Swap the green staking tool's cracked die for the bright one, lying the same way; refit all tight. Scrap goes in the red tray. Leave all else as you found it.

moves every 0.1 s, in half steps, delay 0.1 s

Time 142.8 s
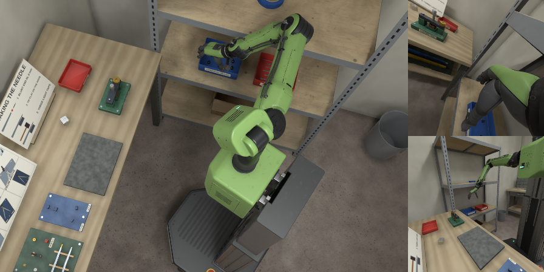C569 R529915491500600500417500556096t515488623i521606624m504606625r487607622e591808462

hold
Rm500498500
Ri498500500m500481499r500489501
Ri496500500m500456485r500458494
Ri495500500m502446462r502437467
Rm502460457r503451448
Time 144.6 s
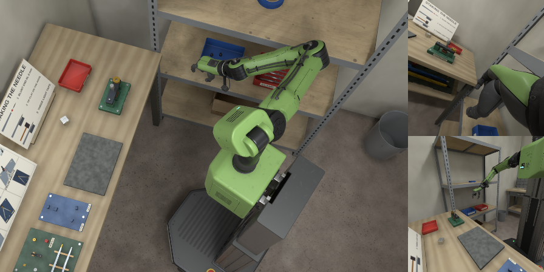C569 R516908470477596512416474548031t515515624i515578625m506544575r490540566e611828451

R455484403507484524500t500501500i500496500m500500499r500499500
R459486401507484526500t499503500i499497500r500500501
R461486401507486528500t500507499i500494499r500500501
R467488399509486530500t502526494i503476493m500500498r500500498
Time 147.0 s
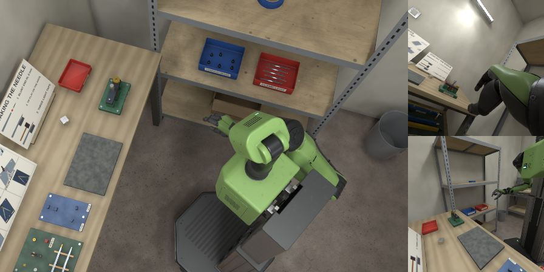C569 R533902415438565544447424537022t515521624i515573625m506544574r490540566e636876345

B459503424
B458503420
B459503422
B461503427
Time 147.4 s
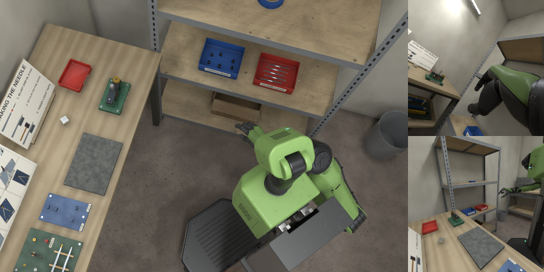C569 R561902407447565555455424547022t515521624i515573625m506544574r490540566e646876323

B464502432
B469502442
B475502451
B481501463
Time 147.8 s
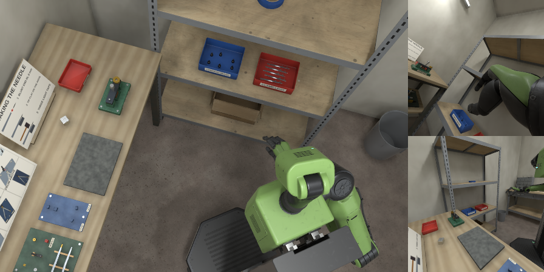C569 R587902394460565565466424555022t515521624i515573625m506544574r490540566e654876290

R498502502500500500500 B487501478
B495501490
R498500504 B506500490
B520500478
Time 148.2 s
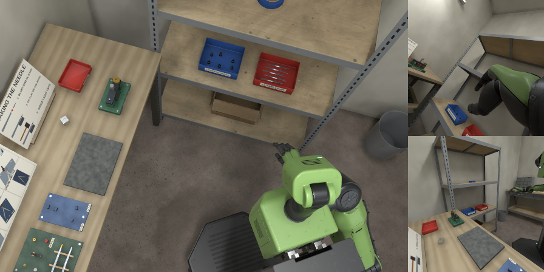C569 R592902391462564567468423556022t515521624i515573625m506544574r490540566e654876284

R498502506 B535499461
B547498446
R500502504 B556497435
B561496429
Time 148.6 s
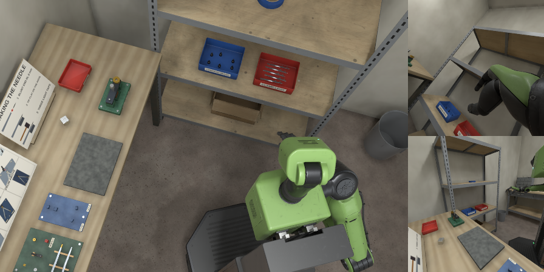C569 R599902407472564571476424560022t515521624i515573625m506544574r490540566e646876292

B564496427
B563496429
B558496435
B550497443
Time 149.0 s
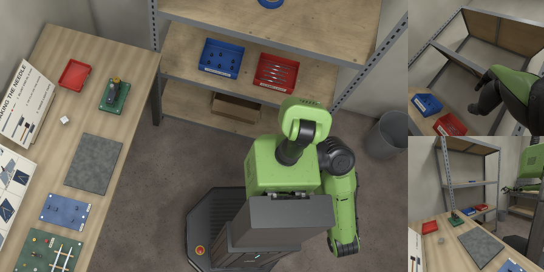C569 R612902424485565575487424563022t515521624i515573625m506544574r490540566e639876302

B538498457
B525499473
B511499489
B503499502
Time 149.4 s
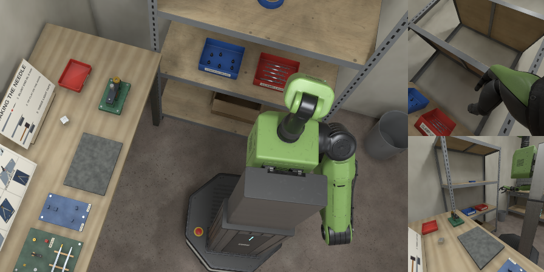C569 R622902434494565576495424565022t515521624i515573625m506544574r490540566e634876311

B501499511
B504499518
B506499525
B508500532
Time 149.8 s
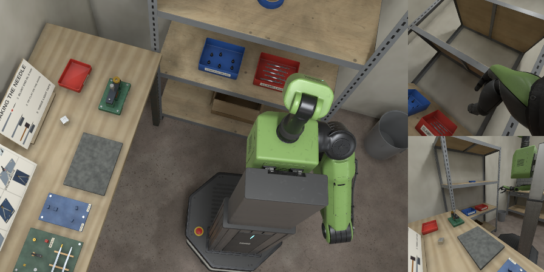C569 R619902436491564576493423564022t515521624i515573625m506544574r490540566e635876313

R500500502 B510500539
B512500545
B513500551
B515500557
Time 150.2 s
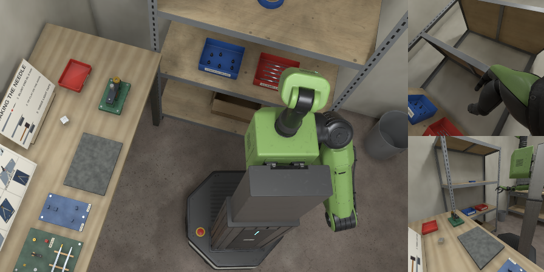C569 R608902446481564574484424563022t515521624i515573625m506544574r490540566e640876327

B516500562
B518500567
B519501573
B520501579
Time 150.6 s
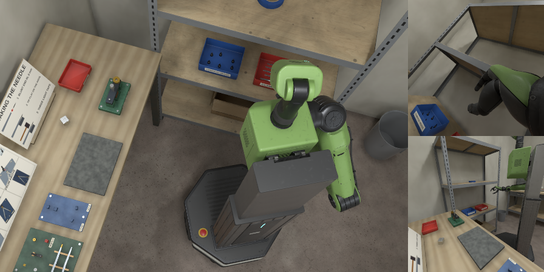C569 R591902458468564569473424559022t515521624i515573625m506544574r490540566e644876347

R500500502 B521501582
B522501585
B523501588
B523502591
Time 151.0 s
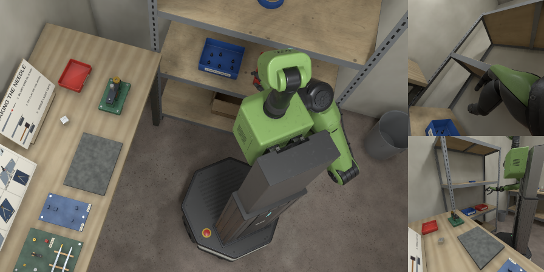C569 R566902468453565560460424551022t515521624i515573625m506544574r490540566e644876372

B524502593
B524502593
B524502593
B523502592
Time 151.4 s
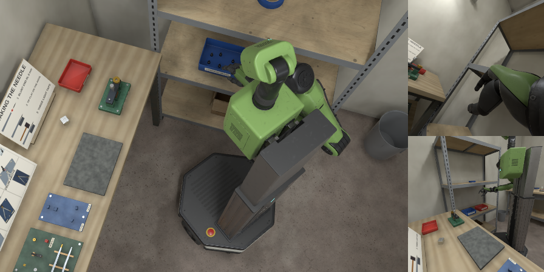C569 R537902472439565546449424539022t515521624i515573625m506544574r490540566e637876399

B524502591
B523502589
B523502587
B522502584
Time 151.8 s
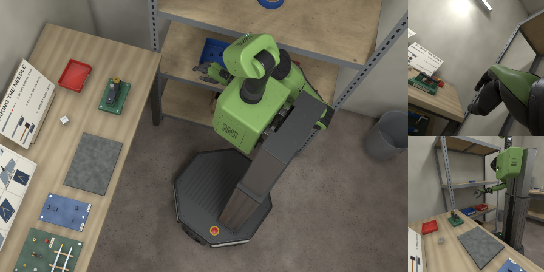C569 R509902469430565529440424525022t515521624i515573625m506544574r490540566e624876423

B521502580
B520502575
B519502570
B517502565
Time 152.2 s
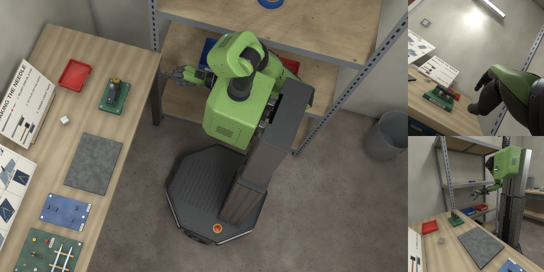C569 R486902460425565513436424511022t515521624i515573625m506544574r490540566e608876440

B516502560
B515501554
B513501547
B511501541
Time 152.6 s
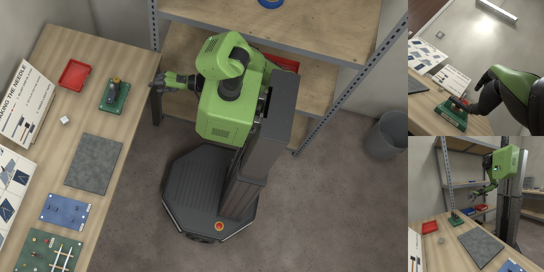C569 R471902451424565502435424502022t515521624i515573625m506544574r490540566e597876449

B509501535
B508501528
B506501522
B504501515
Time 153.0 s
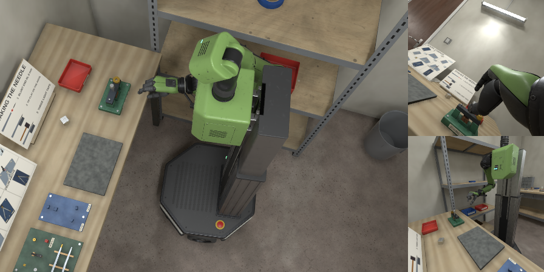C569 R463902444424565495436424496022t515521624i515573625m506544574r490540566e587876454

B502501508
hold
hold
hold
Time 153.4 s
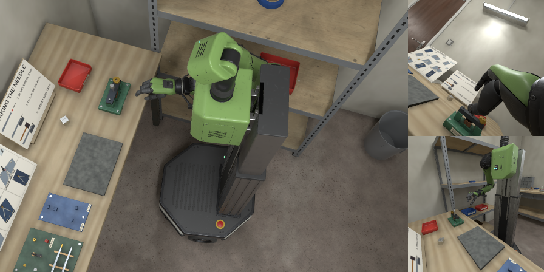C569 R461902443424565493436424494022t515521624i515573625m506544574r490540566e584876456

hold
R500502500 B500500500
R500510500e500510500
R500526500e500526500
R500542500e500540500
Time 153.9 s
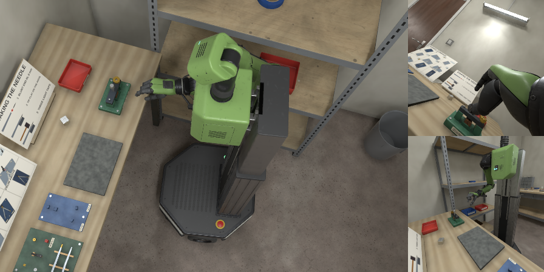C569 R461903443424565493436424494022t515521624i515573625m506544574r490540566e584876456

R500552500e500546498
R500554498e498548498
R498550498e498548498
R498548498e500548500
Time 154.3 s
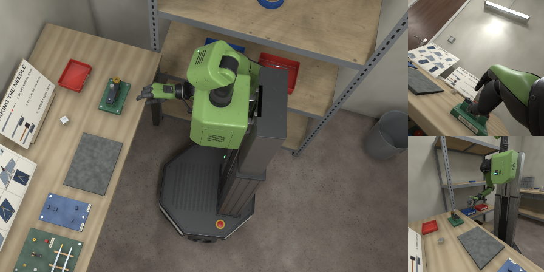C569 R461916443424564493436424494022t515521624i515573625m506544574r490540566e584888456

R498542498e500546500
R500530498e502540502
R500514498e502522502
hold
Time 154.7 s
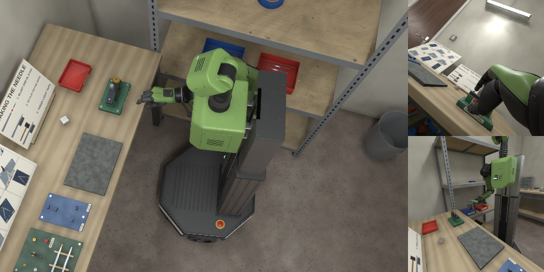C569 R461922443424564493436424494022t515521624i515573625m506544574r490540566e584896456

hold
hold
hold
hold
R480486503506498500500
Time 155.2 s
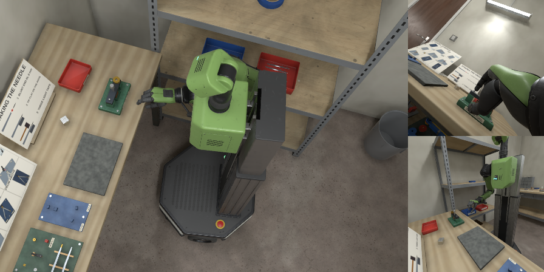C569 R461922443424565493436424494022t515521624i515573625m506544574r490540566e584896456

R456468509510496502500
R432450514512498502500
R417442517510502502500
R411436517508508502500
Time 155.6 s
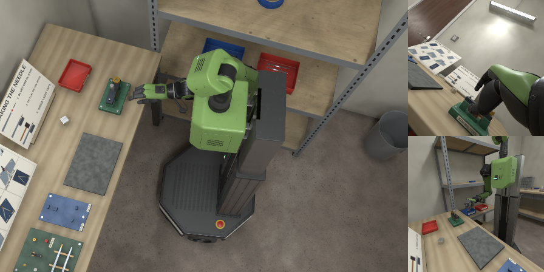C569 R451915445423564496437423488023t515521624i515573625m506544574r490540566e577900460

R411436519506512500500
R417432525504514494500
R423432530502516490500
R433444534498518484500
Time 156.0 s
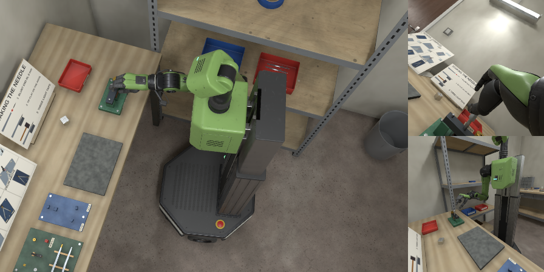C569 R431899451425566506433426491022t515521624i515573625m506544574r490540566e549914464

R447458534495520480500
R459474535493520476500
R471486535491522472500
R481496533489522470500
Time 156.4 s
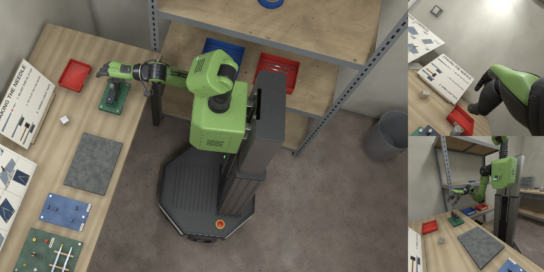C569 R423894458437576512423436503022t515521624i515573625m506544574r490540566e532917465

R491504532487522470500
R499514528487520470500
R505520524487520470500
R511524522485520470500
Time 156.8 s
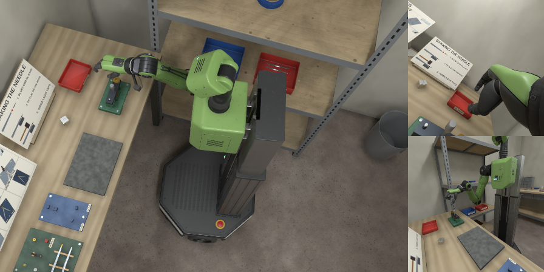C569 R422896464457589513413455521022t515521624i515573625m506544574r490540566e516916466

R515524518485520472500
R519526517487520472500
R522530515487520470500
R522536513487520470500
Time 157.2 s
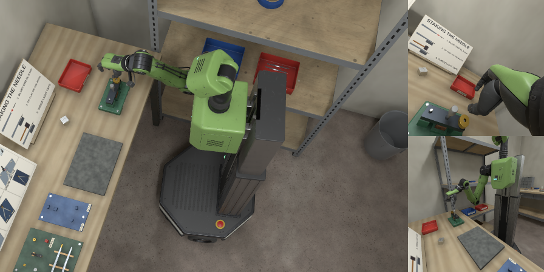C569 R427903467481598507410480540022t515521624i515573625m506544574r490540566e507914467

R520542511487520470500
R518552509489514476500
R512562506492508484500
R508562504496502492500
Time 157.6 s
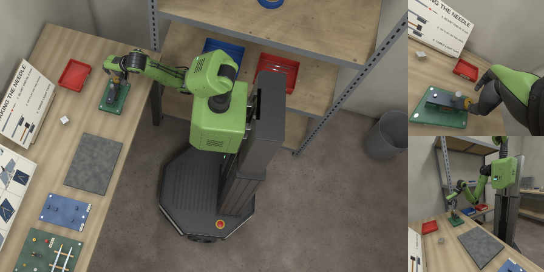C569 R431914469499600501413498550022t515521624i515573625m506544574r490540566e507915466

R504550502498498496500
R502530500
hold
hold
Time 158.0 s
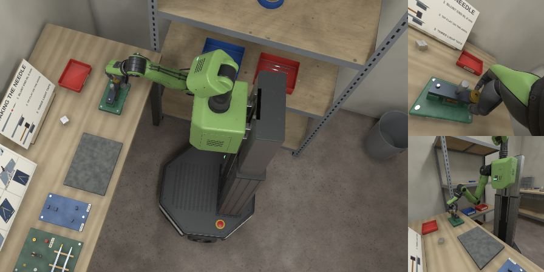C569 R432921469501600500413500549022t515521624i515573625m506544574r490540566e511916466

hold
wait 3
R504498492498500500500
R511496482494502500500
R513496472492502500500
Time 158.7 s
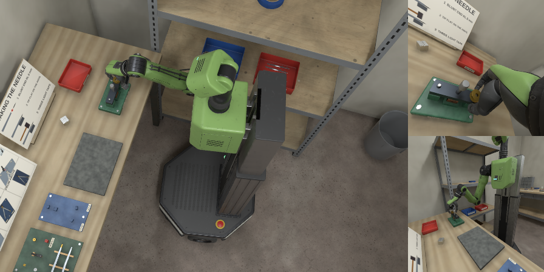C569 R432920468500600499413501549023t515521624i515574625m506544574r490540566e512916465

R505498472492500502500
R470500499498500500500i500494500
R439500530504500500500i500494500
R459500535506500500500i500498500
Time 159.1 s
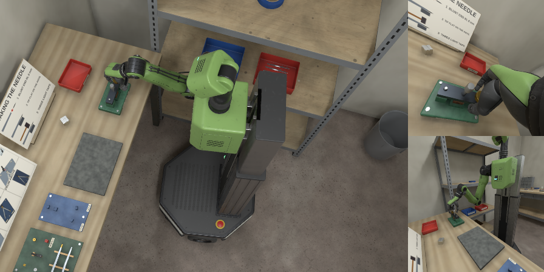C569 R427920467500600497413502550022t515521624i515573626m506544574r490540566e507915463

R501502522506500500500
R527500519508500500500
R525502527510500498500t495504499
R511502534510500498500t493505499
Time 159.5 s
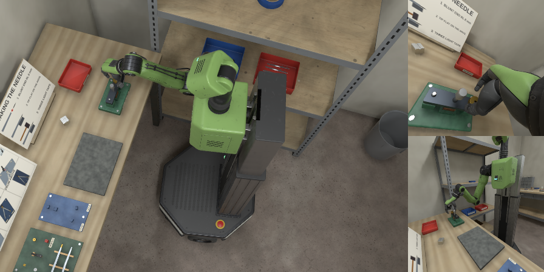C569 R428920471500600501414499550026t520517625i515573626m506544574r490540566e508915466

R503502532510500498500t493507499
R532500501504498500500t495509499
R563498468496498500500t498507499
R543498463492500500500t501500500
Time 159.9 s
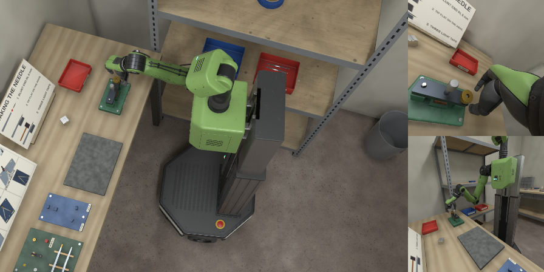C569 R433920474501600505413498550021t512523624i515573626m506544574r490540566e512914470

R499498478492500500500t503498501
R473502481492500500500t503497501i500499500
R475502473490500502500
R491500464490500502500
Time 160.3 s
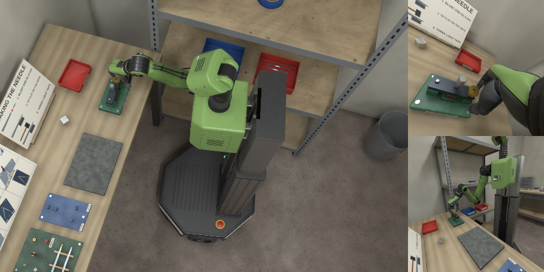C569 R433920468500600499414501551024t515521625i514577626m506544574r490540566e513916465

R497498466490500500500i501495499
R468500497498500500500i502492499
R437502530504498500500i501491499
R459500535508500500500i500497500
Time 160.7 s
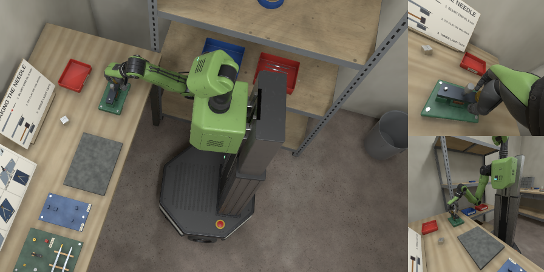C569 R427920467500600497413502550022t515521625i516571625m506544574r490540566e507915463

R503500520506500500500i499501500
R527498519508500500500
R525500527510500498500t495503499i500502500
R511502534510498498500t492504499i500501500
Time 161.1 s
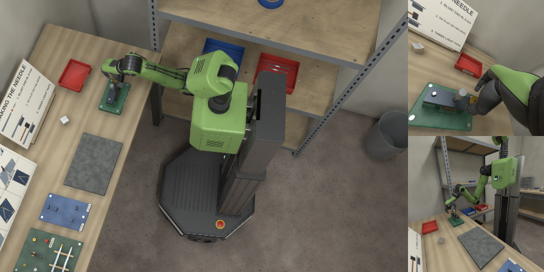C569 R429920472500600502414499550027t520516625i515572625m506544574r490540566e509915468

R503502530510498498500t492507498
R532500499502500500500t495509498
R563498468496500500500t499506499
R543498465494500500500t502500501
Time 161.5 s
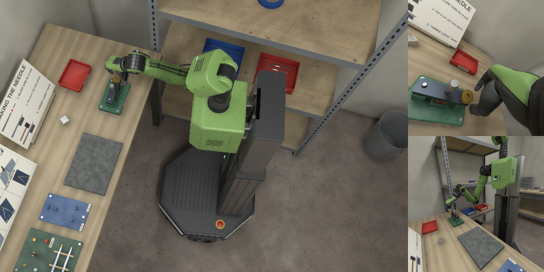C569 R433920474501600505414498550021t512523623i515573625m506544574r490540566e512914470

R499498480494500500500t503498501
R473502481492500500500
R473502471490500502500t501499500
R489498464490500502500i501497500
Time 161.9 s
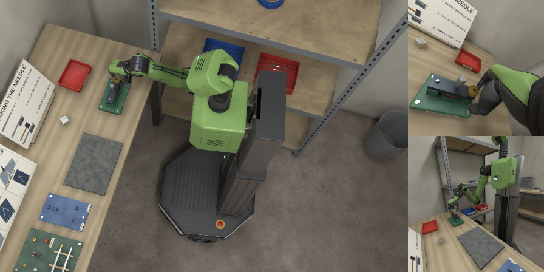C569 R434920469501600500414501550024t515521624i514576625m506544574r490540566e514916467

R499498468490500502500t500499500i501495500
R468500499498500500500i501492499
R437500530504500500500i501491499
R459500533506500500500i500496500
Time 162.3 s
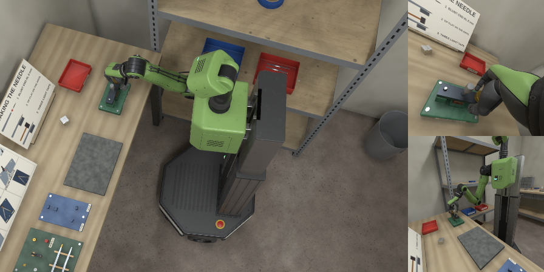C569 R429920466500600496414502550022t515521624i515572625m506544574r490540566e510916463

R503500520506500500500i500501500
R527500519508498500500
R525500527510498498500t495504500
R509502534510498498500
